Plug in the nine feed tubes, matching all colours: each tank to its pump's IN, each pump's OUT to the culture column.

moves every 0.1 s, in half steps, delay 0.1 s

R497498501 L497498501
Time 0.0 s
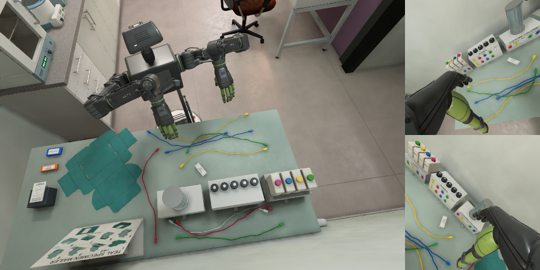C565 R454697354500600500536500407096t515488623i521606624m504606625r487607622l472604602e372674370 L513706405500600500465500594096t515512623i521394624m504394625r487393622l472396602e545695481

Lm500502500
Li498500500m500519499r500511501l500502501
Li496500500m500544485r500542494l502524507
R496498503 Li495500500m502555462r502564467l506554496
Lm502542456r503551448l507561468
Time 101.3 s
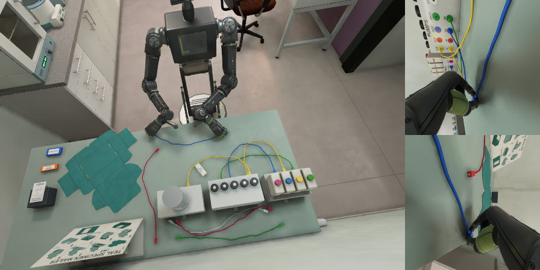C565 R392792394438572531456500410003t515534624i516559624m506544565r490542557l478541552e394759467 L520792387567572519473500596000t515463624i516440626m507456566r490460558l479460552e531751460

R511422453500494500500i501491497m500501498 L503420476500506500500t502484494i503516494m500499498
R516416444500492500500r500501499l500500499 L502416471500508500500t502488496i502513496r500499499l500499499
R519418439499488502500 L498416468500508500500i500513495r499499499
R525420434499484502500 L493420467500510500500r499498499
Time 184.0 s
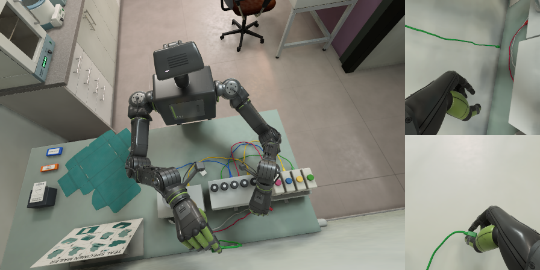C565 R503639236557543430516411458002t516535624i516558625m507545563r490543556l478542551e421692304 L547724264529594482554500584014t515473624i515433625m506457574r490460566l478461560e572724345

R496398505482498499500t503521492i504480491
R495406509484498500500t503523491i504478490
R492420535484498498500t504525489i505475488
R489438563488498499500e489476503
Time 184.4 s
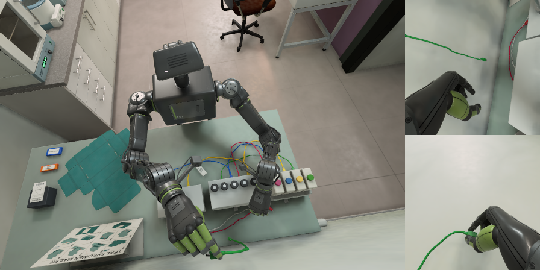C565 R502614237558531425517405474001t516535624i517557625m507545563r490543556l478542551e424677306 L547724264529594482554500584014t515473624i515433625m506457574r490460566l478461560e572724345

R485464575492500500500t504525490e482494499
R485486577t504521492i504478490e482510497
R485498575t503518493i503481492e487514496
R487500575t504521492i504479491e478502498
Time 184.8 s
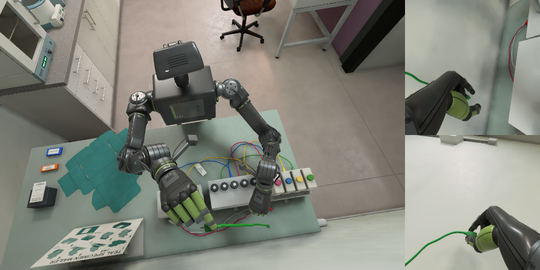C565 R500605251559526423516403480001t516535624i516557625m507545563r490543556l478542551e420676306 L547724264529594482554500584014t515473624i515433625m506457574r490460566l478461560e572725345

R488500573t504524490i505477489e471492500
R487498575t504525489i505475488e468480503
R487498575t504525490e467476505
R487498575e476478506
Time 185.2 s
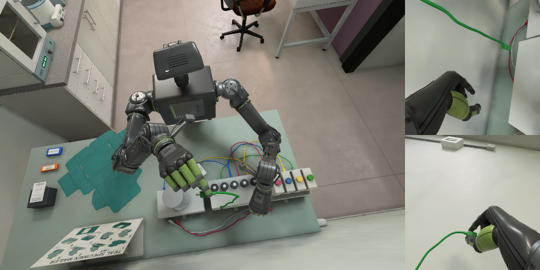C565 R498605267559526423516403480001t516535624i516557625m507545563r490543556l478542551e415674306 L547724264529594482554500584014t515473624i515433625m506457574r490460566l478461560e572725345

R489498576
R489498576
R490498574
R489498570
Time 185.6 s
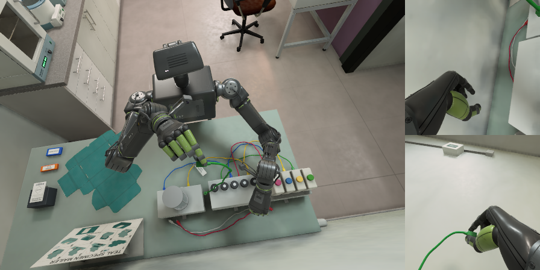C565 R496605284559526423516403480001t516535624i516557625m507545563r490543556l478542551e411670307 L547724264529594482554500584014t515473624i515433625m506457574r490460566l478461560e572724345

R491498545
Rt503518493i503482492
Rt503515495i503484494
Rt502510497i502489496
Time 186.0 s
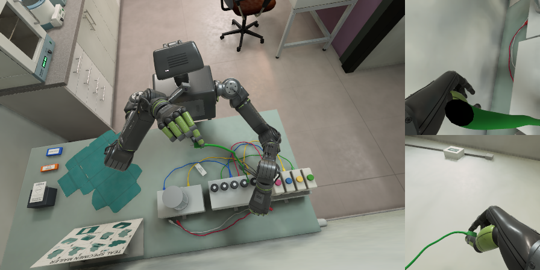C565 R495605293559526423516403480001t516535624i516557625m507545563r490543556l478542551e412668307 L547724265529594482554500584014t515473624i515433625m506457574r490460566l478461560e572724345

hold
hold
R495496505
R494494507
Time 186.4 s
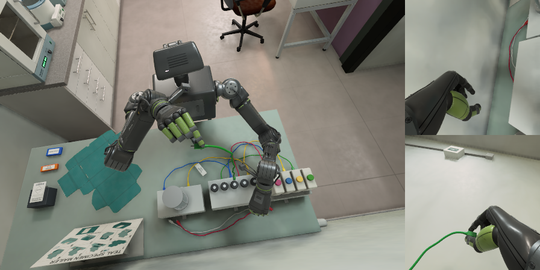C565 R495605293559526423516403480002t516535624i516557625m507545563r490543556l478542551e412668307 L547724264529594482554500584014t515473624i515433625m506457574r490460566l478461560e572724345

hold
hold
hold
hold
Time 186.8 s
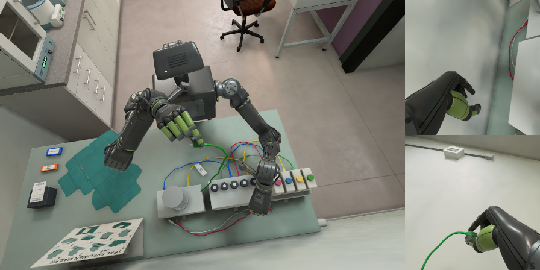C565 R495605293559526423516403480002t516535624i516557625m507545563r490543556l478542551e411668308 L547724264529594482554500584014t515473624i515433625m506457574r490460566l478461560e572724345

B496500500
B487500500
B475500500
B463500500
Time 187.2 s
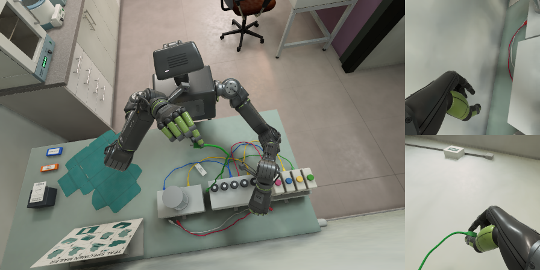C565 R495605293559526423516404479002t516535624i516557625m507545563r490543556l478542551e411668310 L547724265529594482554499584014t515473624i515433625m506457574r490460566l478461560e572724347

B453500500
B445500500
B439500500
B437500500
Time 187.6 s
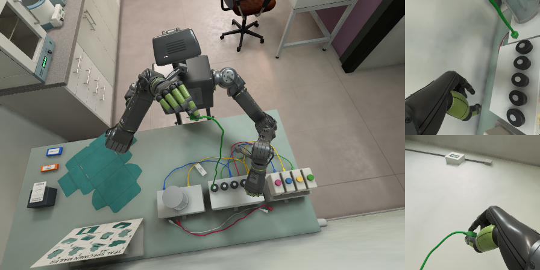C565 R492604316559526423516403480002t516535624i516557625m507545563r490543556l478542551e409667329 L544724287529594482554500584014t515473624i515433625m506457574r490460566l478461560e570725367

B437501501
B438501501
R499500498 B442500500
B448500500
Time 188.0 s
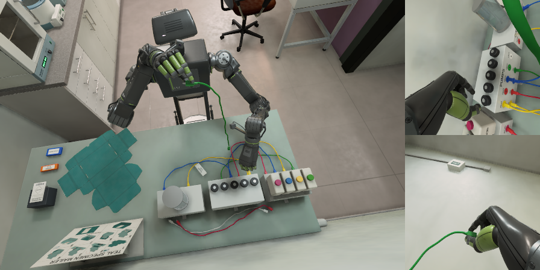C565 R488605343559526424516403480002t516535624i516557625m507545563r490543556l478542551e405668357 L541724314529594482554500584014t515473624i515433625m506457574r490460566l478461560e566724395

B456500500
B466500500
B478500500
B489500500
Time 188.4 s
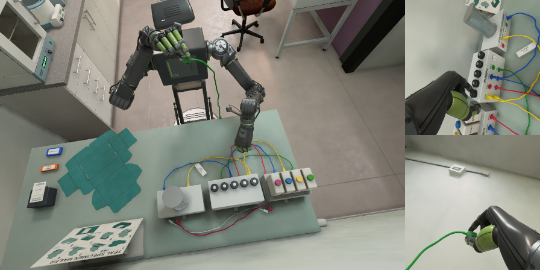C565 R486604362559526423516403480002t516535624i516557625m507545563r490543556l478542551e402668377 L538724333529594481554500584014t515473624i515433625m506457574r490460566l478461560e563724414

hold
hold
hold
hold
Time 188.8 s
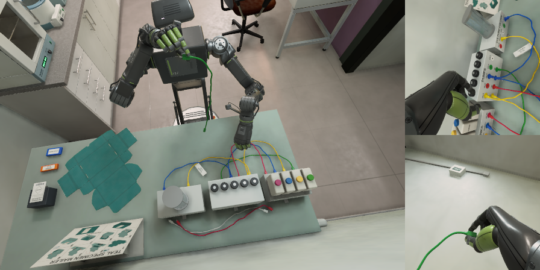C565 R485605365559526423516404480002t516535624i516557625m507545563r490543556l478542551e402668380 L538724336529594482554500584014t515473624i515433625m506457574r490460566l478461560e563724417

hold
hold
hold
hold
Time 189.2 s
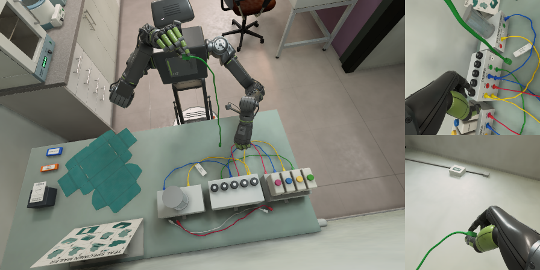C565 R485605366559526423516403480002t516535624i516557625m507545563r490543556l478542551e402668380 L538724337529594482554500584014t515473624i515433625m506457574r490460566l478461560e563724417

hold
hold
hold
hold
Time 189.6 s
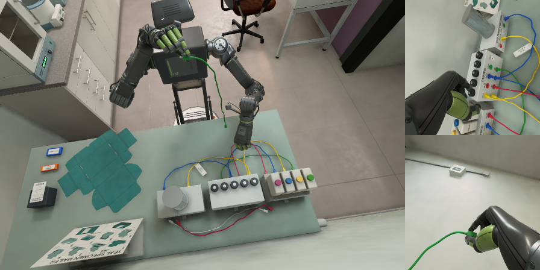C565 R485605365559526424516403480002t516535624i516557625m507545563r490543556l478542551e402668380 L538724336529594482554500584014t515473624i515433625m506457574r490460566l478461560e563724417

R496496505
hold
R503504503502498501500 L509498505
R519520505510496503500e497490503 L537498508
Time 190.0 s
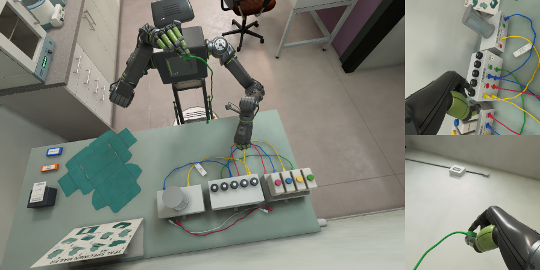C565 R485605366559526423516403480002t516535624i516557625m507545563r490543556l478542551e402668380 L538724337529594482554500584014t515473624i515433625m506457574r490460566l478461560e563724417

R537536508519492505500e501486504 L567498515
R551548512525488507500e505484505 L590496521
R563558513531486509500e518490503 L604496523
R563562512533486507500t503512496i502488495e534506497 L606498521
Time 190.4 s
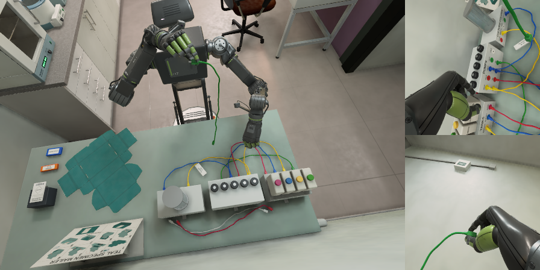C565 R493613367562538431521407469002t516535624i516557625m507545563r490543556l478542551e403665381 L551724339529594482554500584014t515473624i515433625m506457574r490460566l478461560e569724423

R566564510533484507500i502489496e543514495 L604500523
R564564508533484509500e545518496 L601504524501498498500
R564564510533484509500i501489496 L596516529498494493500
R563564512533484507500 L587534537495490488500
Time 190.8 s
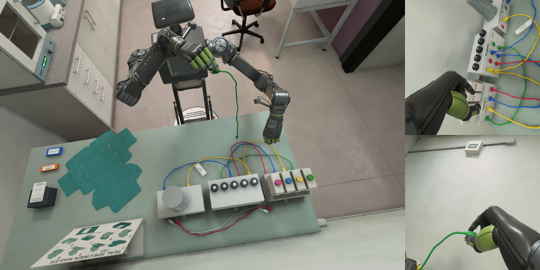C565 R509628370566557451532420450002t517535624i517558625m507545563r490543556l478542551e411667380 L575725344530594482553500585014t515473624i515433625m506457574r490460566l478461560e577721432

R565564512533484507500 L575552542494486484500
R565564512533484509500e536508504 L556570545491482479500
R562566509533486509500e517486507 L540582549491480474500
R552568508533486509500t501513496i502486495e507482506 L532584548489480474500e499542585
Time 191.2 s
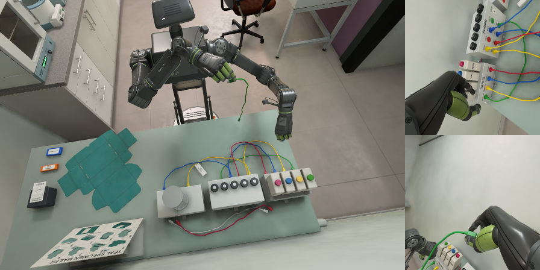C565 R524644373566571476544437436002t517535624i516558625m507545563r490543556l478542551e421671380 L593737352542589481544498590014t515473624i515433625m506457574r490460566l478461560e582725448

R526572503531486509500t502516494i503483493 L531582546491480474500e490542574
R479574494525490507500t502519493i504481492 L528578541492480477500e483540562
R437570487519494505500t501513496i502486495 L525568536491482481500
R411558483511498505500 L519554530494486484500
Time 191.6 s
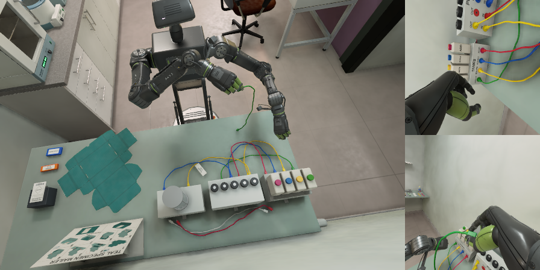C565 R530661374562579499554456428001t517535624i517557625m507545563r490543556l478542551e420674379 L602755362560578483529499596014t515473624i515433625m506457574r490460566l478461560e580734465

R402548487507500504500t502516495i500483493 L512538524497490489500
R403546491505500504500t503519493i503481492 L504516514498496493500
R407550492505500505500t503522492i504479491
R408554493505500505500t503524490i504476489
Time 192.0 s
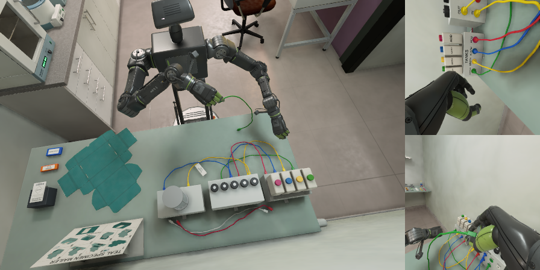C565 R510673370560580505556463426001t516535624i516557625m507545563r490543556l478542551e402685377 L606764367568572485521500598014t515473624i515433625m506457574r490460566l478461560e577739471

R410560495505500504500t503525489i505475488
R411562500505500504500
R413564500505500505500t503524490e414538532 L498498501
R414566503507500506500
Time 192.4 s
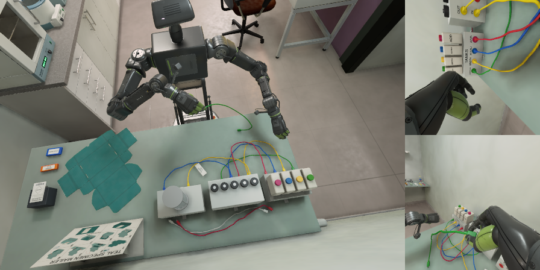C565 R490686369558581507556467424000t517536624i516557625m507545563r490543556l478542551e382697380 L606764367568572485521500598014t515473624i515433625m506457574r490460566l478461560e577739471

R416566503507500506500t503523491i505476489
R416566503505500504500t502515495i503484494
R416566503505500504500t501510497i502488496
R416568503507500506500
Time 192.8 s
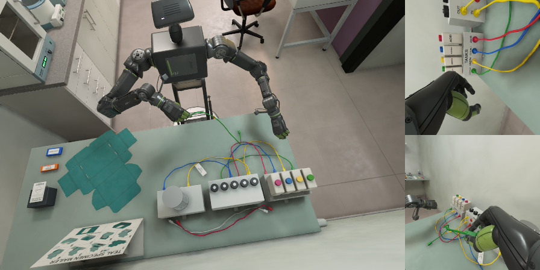C565 R471701369555583510557472423001t517535624i516557625m507545563r490543556l478542551e362705391 L606764367568572485521500598014t515473624i515433625m506457574r490460566l478461560e577739471

R418568502507500506500
R421572499505500504500
R426576498507500504500
R429578495507500506500
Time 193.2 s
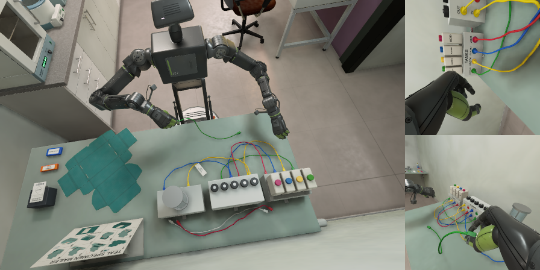C565 R453717369552584514557477421002t517535624i516558625m507545563r490543556l478542551e346709407 L606764367568572485521500598014t515473624i515433625m506457574r490460566l478461560e577739471

R432580491507500506500
R436584490507500506500
R438584491507500506500t501514495i503486494
R438584491507500504500t500512496i502487495
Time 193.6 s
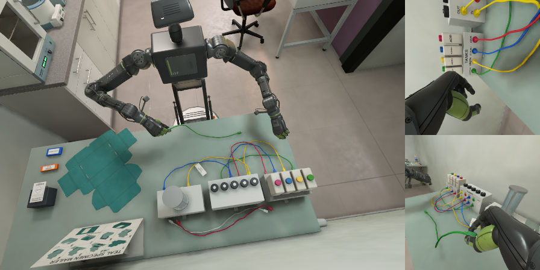C565 R438736367549585518558484420002t517535624i516558625m507545563r490543556l478542551e337709420 L606764367568572485521500598014t515473624i515433625m506457574r490460566l478461560e577739471

R439586489507502504500
R441586490507502506500t501515495i502485494
R439584489507500506500t502518494i503482493
R439584489507500506500t502521492i504480491
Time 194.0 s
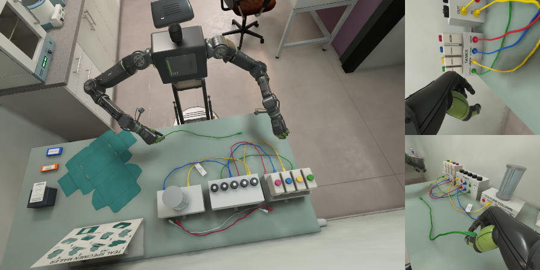C565 R424756364546586522557490419002t516535624i516557625m507545563r490543556l478542551e334709427 L606764367568572485521500598014t515473624i515433625m506457574r490460566l478461560e577739471

R441584490507500506500t502523491i504478490
R441584490507500506500t503525489i505475488e504516499
R447582489505500504500e507520496
R457574492503500503500t502525490e511530497
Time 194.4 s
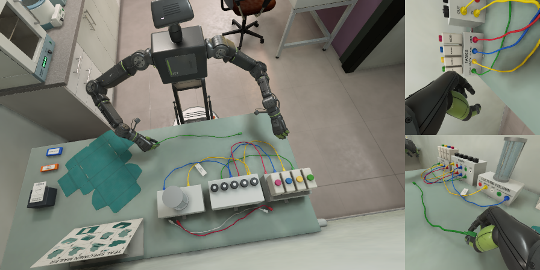C565 R411775362542586527558498418001t516535624i517557625m507545563r490543556l478542551e335713428 L606764367568572485521500598014t515473624i515433625m506457574r490460566l478461560e577739471

R466562497
R476550497t502519493i504480492
R486534498t501511496i502488495
R494516500t500510497i500488496
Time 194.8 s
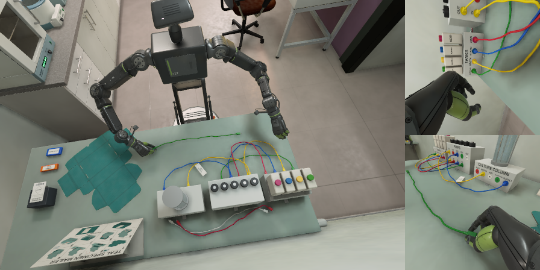C565 R403789360541586529558500418001t516535624i516557625m507545563r490543556l478542551e337719428 L605764367568572485521500598014t515473624i515433625m506457574r490460566l478461560e577739471

Rt501510497i497488495
Rt501513496i501486495
Rt502517494i503483493
Rt502521492i504480491
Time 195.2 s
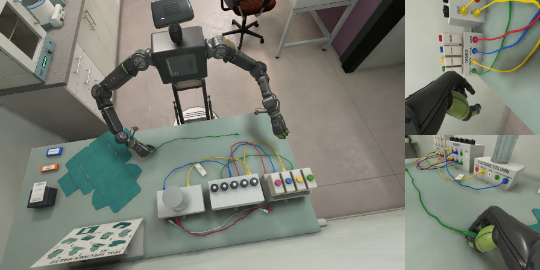C565 R402792360541586529558500418002t517534624i516557625m507545563r490543556l478542551e338720427 L606764367568572485521500598014t515473624i515433625m506457574r490460566l478461560e577739471

R499500502t502523491i504477490e504516509
Rt502526489i504475488e509534519
Rt502523491i503478490e512540522
R501498502499500502500t502525489i505476488e515542521
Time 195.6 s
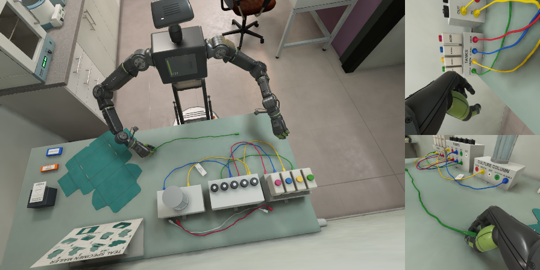C565 R402792360541586529557500418001t517535624i516557625m507545563r490543556l478542551e339724429 L606764367568572485521500598014t515473624i515433625m506457574r490460566l478461560e577739471

Ri505476488e519546522
Re523548521
R498498499t502525490e528548520
Rt501520493i503481492e532550519
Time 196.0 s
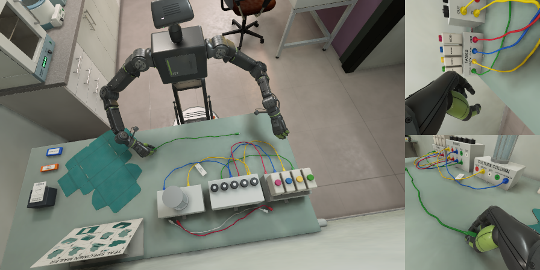C565 R402792360541587529557500418001t517535624i516557625m507545563r490543556l478542551e343734434 L606764367568572485521500598014t515473624i515433625m506457574r490460566l478461560e577739471

Rt500512497i502488496e536552519
Rt500511497i502489496e543552516
R498498501t500513496e548552514
Re553550511
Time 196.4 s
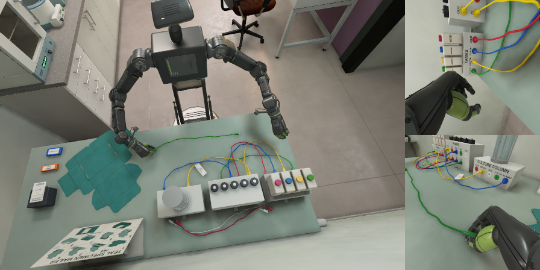C565 R402792360541586529557500418002t516534625i516557625m507545563r490543556l478542551e351745438 L606764367568572485521500598014t515473624i515433625m506457574r490460566l478461560e577739471

R498500499498500501500t501512496e559548506
Re564546501
Rt500514496i502486495e565542497
Rt500517494i503483493e549528495
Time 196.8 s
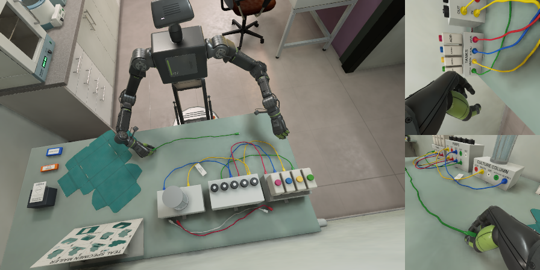C565 R402792360541587528557499418002t517534624i516557625m507545563r490543556l478542551e364756440 L606764367568572485521500598014t515473624i515433625m506457574r490460566l478461560e577739471

R498500501t501519493i504481492
R498500501500500500500t501522491i504479490
Rt501524490i503476488
Rt501525489i500475487
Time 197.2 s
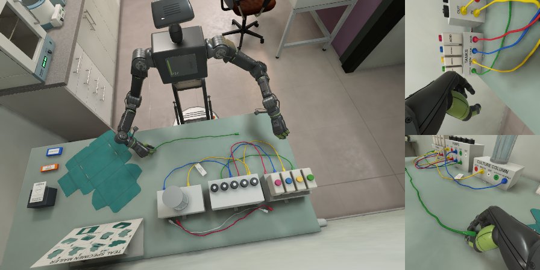C565 R402792360541587528557500418001t517535624i520557625m507545563r490543556l478542551e370759439 L606764367568572485521500598014t515473624i515433625m506457574r490460566l478461560e577739471

Ri503475488
R499498502500500500500t501522491i503477490
Rt500510497i501489496
Rt501500500i501500500
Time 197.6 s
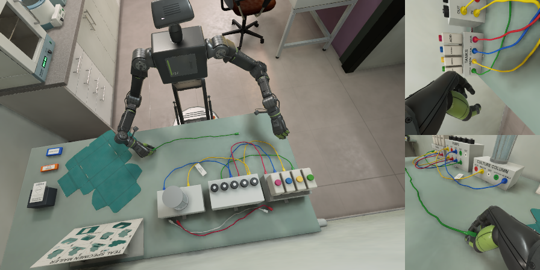C565 R402792360541587529557500418001t517535624i516557625m507545563r490543556l478542551e370759439 L606764367568572485521500598014t515473624i515433625m506457574r490460566l478461560e577739471

Rt501497500i501502500
Rt500496500i500504500
Rt499493500i499507500m500500502r500499502l500499501
Rt498493500i498507500m500499506r500498506l501497503
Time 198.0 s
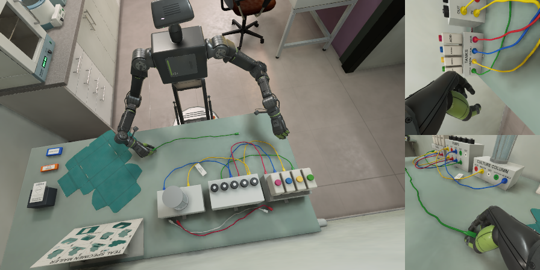C565 R402792360541587529557500418005t517532624i517560625m507545563r490543556l478542551e370759439 L606764367568572485521500598014t515473624i515433625m506457574r490460566l478461560e577739471

Rt498493500r500499504l501498506
Rt498495500i499504500m500497506r500497504l501499504
Ri499503500m500499504r500498504l500500502
Rm500499504l500500502
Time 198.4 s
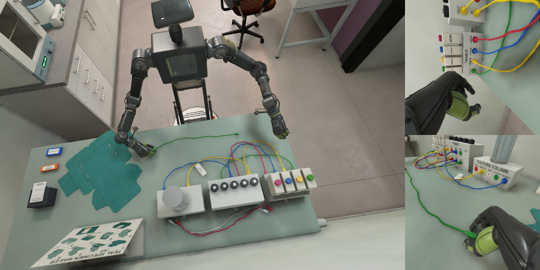C565 R402792360541587529557500418014t516526624i516566625m507544568r490542560l478540555e370759439 L606764367568572485521500598014t515473624i515433625m506457574r490460566l478461560e577739471

Rt499501500i499499500m499501504r500501504l501499504
R498498501t500507499i501494499m499501502r500501501l501499502 L498498501
R499496502497500503500t501514497i502487497m500501498r500501498l501500499 L482500503500498500500
R499494502494500507500t501517496i502484496m500500497r500500497 L465502507
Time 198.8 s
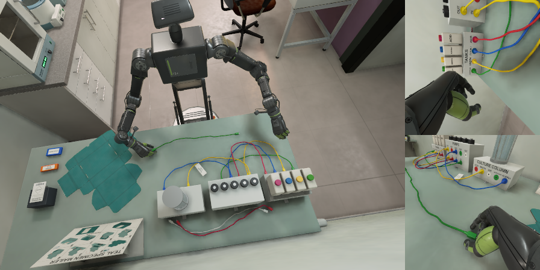C565 R402792360541587529557500418014t515526624i515566625m506543573r490540565l479539559e370759439 L606764367568572485521500598014t515473624i515433625m506457574r490460566l478461560e577739471

R501492502490500514500t500496501i499505501m500500502r500500502l500500502 L450506509500496500500
R503488503483498522500t499491502i498509502m500500502r500500502l500500502 L443508511500492500500
R505486505480498528500t500490502i499510502m500500502r500500502 L439510512500492500500
R505488505480498528500t500496501i500504501m500500501r500500501l500500501 L437510511500492500500
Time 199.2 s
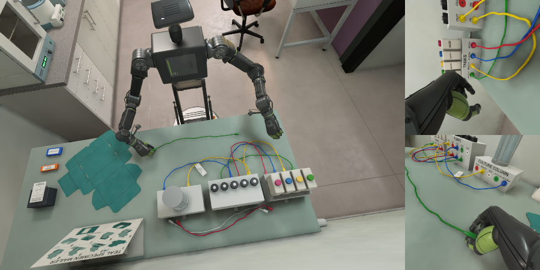C565 R402791360531593522558500418009t515530624i515564625m506543573r490540565l479539559e369759442 L596765368568572488518500598014t515473624i515433625m506457574r490460566l478461560e573744471

R505488505478498527500e502504521 L436510513500492500500
R505488505478498527500t500501500i500499500 L436510513500492500500
R505488505480498528500t500501500 L436512513500492500500
R503488505479500529500t500501500 L437512511500492500500
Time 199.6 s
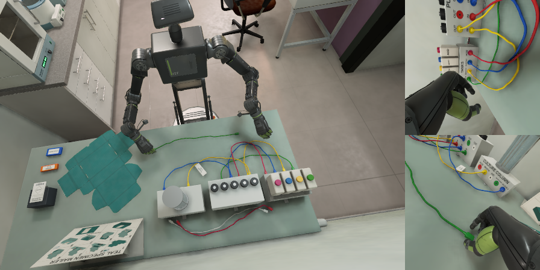C565 R402789360513599508559499419015t515526625i515568626m506543574r490540566l479539560e369760447 L584768371569572491513500599014t515473624i515433625m506457574r490460566l478461560e566751470

R505490505477500529500 L436512513500492500500
R507490506478498527500 L438514514500492500500
R505490505480498528500 L438516514500490500500
R505490505479498529500 L437516516500490500500
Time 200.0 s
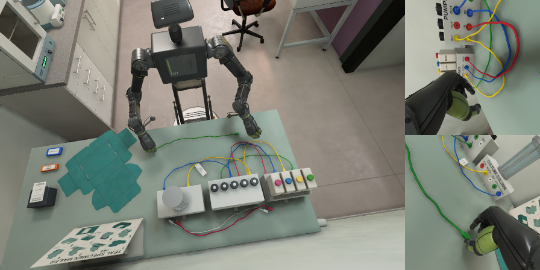C565 R403787361491599492559499420014t515527625i515567626m506543574r490540566l479539560e369760452 L570771373569572496506500600014t515473624i515433625m506457574r490460566l478461560e557757469

R505490505477498529500 L437514516500492500500
R505490505478498527500 L439516516500492500500
R504494507480498528500 L441520517500492500500
R504496507479500529500 L441522519500492500500
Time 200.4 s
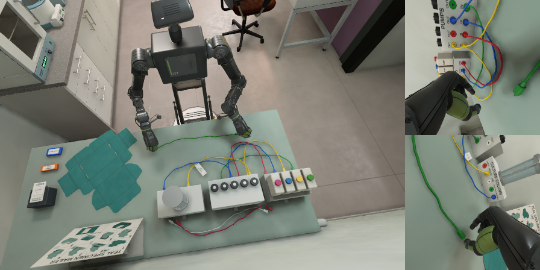C565 R403784361467591474561499421014t515527625i515567626m506543574r490540566l479539560e371761456 L554775377569572501499500600014t515473624i515433625m506457574r490460566l478461560e547763468

R504500507480500528500 L445522520500492500500
R505504505480498526500 L451524519500492500500
R505506505484498520500 L461526520500494500500
R503506505490500512500 L473526523
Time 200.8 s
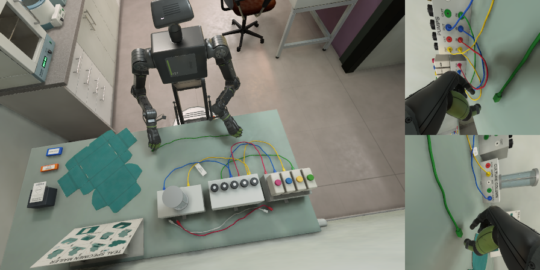C565 R403784362450577461562500421014t515527625i515567626m506543574r490540566l479539560e374763462 L542780381569572505492500600014t515473624i515433625m506457574r490460566l478461560e537766469

R501504502496500507500 L485518517
L496508507
hold
hold
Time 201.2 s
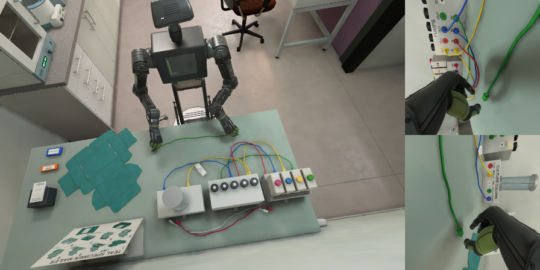C565 R403785362445572457562501422014t515527625i515567626m506543574r490540566l479539560e376763464 L538784385569572506491500600014t515473624i515433625m506457574r490460566l478461560e535767472

hold
L500498500
hold
R502500499 L500498500
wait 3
